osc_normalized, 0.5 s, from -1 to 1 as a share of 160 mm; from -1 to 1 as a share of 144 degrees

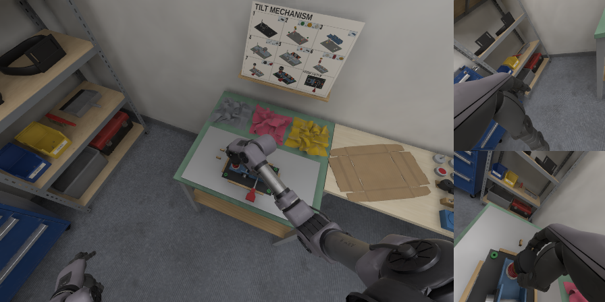R 530 -316 872, -1 0 -100, 97 26 -1, 45, tips 15 16 124, 23 77 125, 5 76 125, -11 40 61, -27 37 55. L 456 338 889, 0 0 -100, -100 0 0, 96, tips 15 12 123, 26 -105 124, 5 -106 125, -16 -106 122, -40 -102 103. Base. Head -36 60. Camera 214 -39 1668, 41 -29 -87, -58 -81 0

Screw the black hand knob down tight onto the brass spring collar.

[0.009, -0.005, 0.000, 0.000, -0.001, -0.416, 0.38, 0.000, 0.000, 0.000, 0.000, 0.000, 0.000, 0.000, 0.000, 0.000, 0.000, 0.003, -0.010, 0.000, 0.003, -0.012, 0.000, 0.000, 0.000, 0.000, 0.000, 0.000, -1.00, 0.000, 0.000, 0.000, 0.000, 0.000, 0.000, 0.000, 0.000, 0.000, 0.000, 0.000, 0.000, 0.000, 0.000, 0.000, 0.000, 0.000, 0.000, 0.000, 0.000]
